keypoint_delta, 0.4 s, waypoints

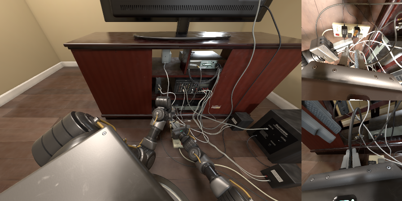R 175 660 474, -34 19 92, 94 8 33, 6. L 152 589 471, 38 91 16, 8 -21 97, 20. Head 45 41. Camera 770, 0 66 75, 100 0 0

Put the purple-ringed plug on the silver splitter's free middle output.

R500500500506500502495499498 L497546518488503504465510511 E501500
